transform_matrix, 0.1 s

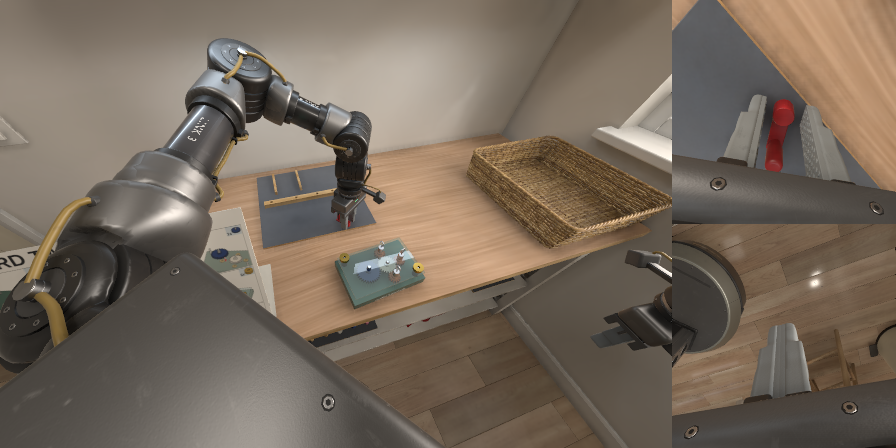R 463 -293 960, 1 0 -100, 69 -73 0, 0. L 527 270 865, 0 0 -100, -100 6 0, 30. Base. Head 33 49. Camera 115 43 1391, 55 36 -75, 55 -83 0
right matrix: 0.727 0.686 0.005 0.463 0.686 -0.727 -0.001 -0.293 0.003 0.004 -1.000 0.960; gripper: 0.000
left matrix: -0.057 -0.998 -0.001 0.527 -0.998 0.057 0.004 0.270 -0.004 0.001 -1.000 0.865; gripper: 0.030
base: 0.000 0.000 0.000
head: 0.583 0.853

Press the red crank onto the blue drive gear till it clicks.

left matrix: -0.058 -0.998 -0.001 0.527 -0.998 0.058 0.004 0.270 -0.004 0.001 -1.000 0.865; gripper: 0.008
